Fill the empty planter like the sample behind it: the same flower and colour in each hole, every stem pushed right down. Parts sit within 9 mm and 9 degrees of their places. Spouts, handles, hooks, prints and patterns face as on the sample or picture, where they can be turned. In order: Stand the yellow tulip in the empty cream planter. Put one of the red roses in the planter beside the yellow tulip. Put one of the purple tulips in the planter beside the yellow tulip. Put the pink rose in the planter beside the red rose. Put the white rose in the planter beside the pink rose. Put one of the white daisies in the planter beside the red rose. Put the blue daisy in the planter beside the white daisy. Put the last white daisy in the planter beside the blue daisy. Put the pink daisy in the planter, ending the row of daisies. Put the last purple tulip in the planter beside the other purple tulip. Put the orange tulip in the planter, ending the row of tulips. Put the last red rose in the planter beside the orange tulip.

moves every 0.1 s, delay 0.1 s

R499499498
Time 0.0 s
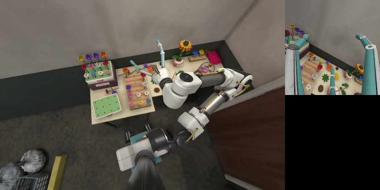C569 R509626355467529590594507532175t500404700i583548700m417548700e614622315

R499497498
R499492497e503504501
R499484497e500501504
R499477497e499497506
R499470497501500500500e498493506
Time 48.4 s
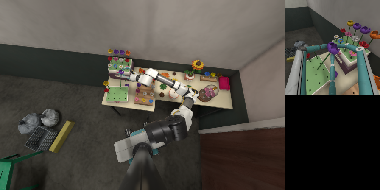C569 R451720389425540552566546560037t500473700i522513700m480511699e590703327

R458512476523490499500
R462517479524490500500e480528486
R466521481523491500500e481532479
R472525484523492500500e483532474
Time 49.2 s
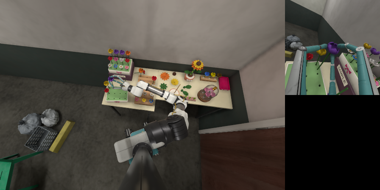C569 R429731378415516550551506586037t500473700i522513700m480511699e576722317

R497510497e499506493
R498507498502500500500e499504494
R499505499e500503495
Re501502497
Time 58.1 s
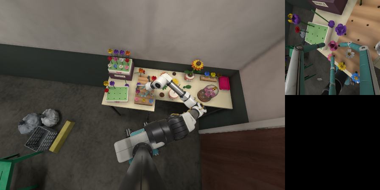C569 R493752360444582514579558479059t500464699i531518699m469518699e604713301

R487516502t500501500i499500500m500499500e489512498
R490513501t500505499i495497499m505497499
R493507500t500498501i504502501m497502501
hold
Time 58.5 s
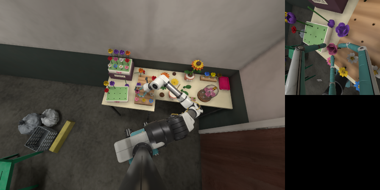C569 R488759361444582514579558479049t500468699i526515699m473515699e600717301

hold
hold
hold
Rt500505500i496498500m504497500
hold
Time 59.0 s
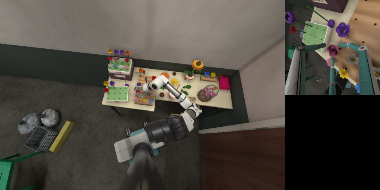C569 R488759361444582514579558479053t500467700i529517699m471517699e599718301

Rt500505500i496498500m504497500
Rt500505500i496498500m504498500
Rt500505500i496498500m504498500
Rt500505500i496498500m504498500
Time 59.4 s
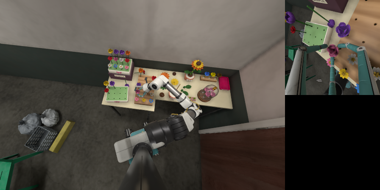C569 R488759361444582514579558479040t500474700i524514699m477513699e599718301

Rt500505500i496498500m504498500
Rt500505500i496498500m504498500
Rt500503499i496498499m504498499
Rt500506498i491495497m509495497
Rt500510496i486492495m514491495
Rt500511496i486492495
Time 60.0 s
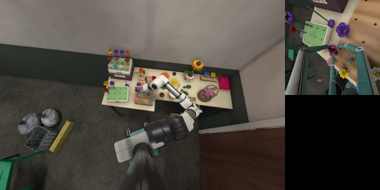C569 R488759361444582514579558479033t500478700i521512700m480512700e599718301

Rt500510497
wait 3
R500493499
R500484499
R500470499
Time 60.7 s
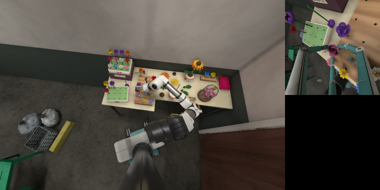C569 R488759361444582514579558478032t500479699i520512699m480511699e599718301

R500458498
R490452499
R474455499i488491496m514492495
R456464500e459508534
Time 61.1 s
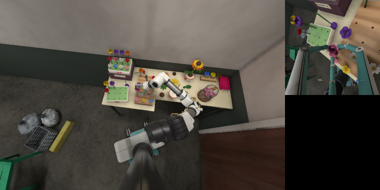C569 R487748361444582514579558478031t500479699i520512699m480511699e599715305

R444474500e447513535
R437482500501500499500e441513532
R435488500i487493496m512492496e440511529
R434492500e440509525
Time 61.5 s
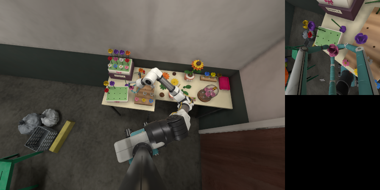C569 R472738362444582514579557479031t500479699i521511699m481511699e583718317

R434496500e441507521
R434499500e442505517
R434502499e443503513
R437505499e447502509
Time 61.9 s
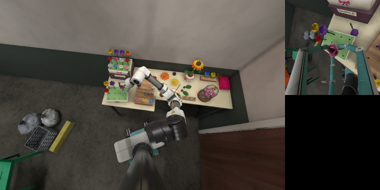C569 R450737363445582514579557479031t500479699i520512699m481511699e563721325

R443509499e453502505
R454513499
R469515499
R482515499
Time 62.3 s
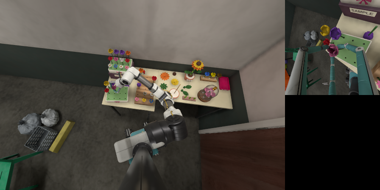C569 R432740363445582514580557479031t500479699i520512699m481511699e547721328

R492511499
R497507499
hold
hold
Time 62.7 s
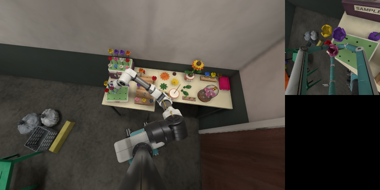C569 R427744363445582514579557479031t500479699i520512699m481511699e544722327

hold
hold
R499502499501500502500m511491496
R498505499501500503500
R498507499
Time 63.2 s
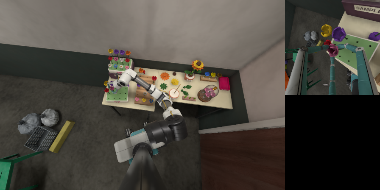C569 R427745363444582515579558479031t500479699i520512699m481511699e545723326

R499507499
R499508499
R499509499
R499510499
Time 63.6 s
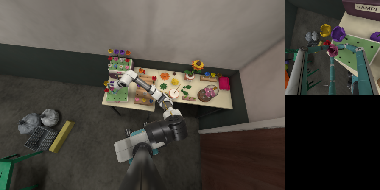C569 R427747363443580515578559479031t500479699i520512699m481511699e546724325

R499511499
R500513499
R500516499
R500517499i489494497m512494497
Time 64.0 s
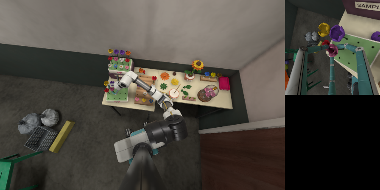C569 R426750364442580515577560480031t500477699i520511698m480509698e546725324

R500518499
R500517499
R500517499
R500513499
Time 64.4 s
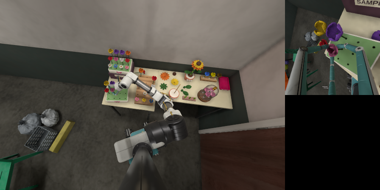C569 R426755364442580515577560480031t500477699i520510698m481509699e547726323

hold
hold
hold
hold
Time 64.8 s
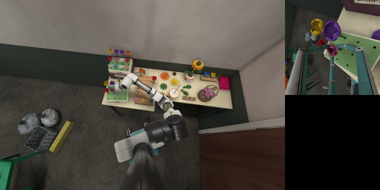C569 R426758364442580515577560479031t500477699i520510698m481509699e548727322

R500504498
hold
R500504498
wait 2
R500502499t500506499i495497499m505497499
R500500499t500501500i500500501m500500501
Rt500499500i501501500m499501500
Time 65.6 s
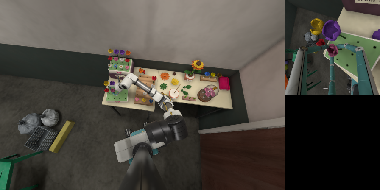C569 R427758364442580515577560479033t500476700i521510699m480510699e548727322

Rt500499500i501501500m499501500
Rt500498499i502501499m498501499
Rt500498500i503502500m498502500
Rt500491500i508505500m492505500
Rt500491501i507505501m492506501
Rt500494500
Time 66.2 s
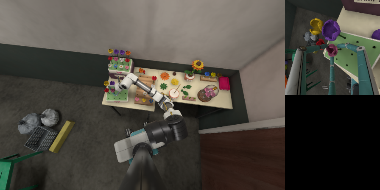C569 R427758364443580515578559479042t500471699i524513699m477512699e548727321

hold
R502495498i501501500m499501500
R506489497e505500499
R513480495e510499501
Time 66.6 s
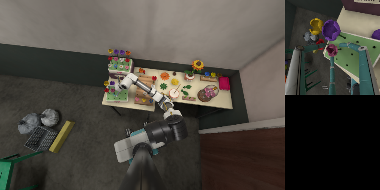C569 R427758363443580515578559479055t500466699i529516699m470517700e548727321

R519472493e514496503
R526469494500503500500e519495504
R532473498499508499500e522495502
R541480501498513498500e527497498
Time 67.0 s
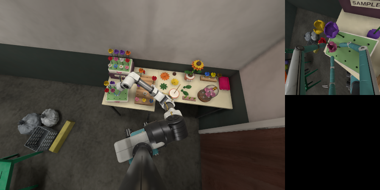C569 R433751362443580516577560479056t500466699i530517699m470517700e552726322

R553486503498515497500e536497494
R562489503498515497500
R567492502499514498500
R569493501499514498500
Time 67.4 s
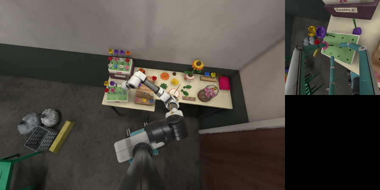C569 R449745363447582523575557466056t500466699i530517699m470517700e563725320

R569495501499513498500
R569496501500512498500e559487476
R569497501500511499500e561484472
R570497500500511499500e562480469
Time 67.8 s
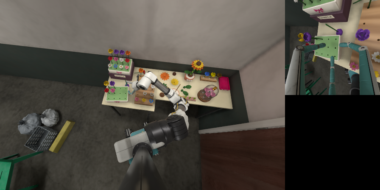C569 R472744365453583529569556454056t500466699i530517699m470517700e581722314

R570498500500511499500
R569499500500512499500
R569500500500512499500
R568500499500513500500e557462457
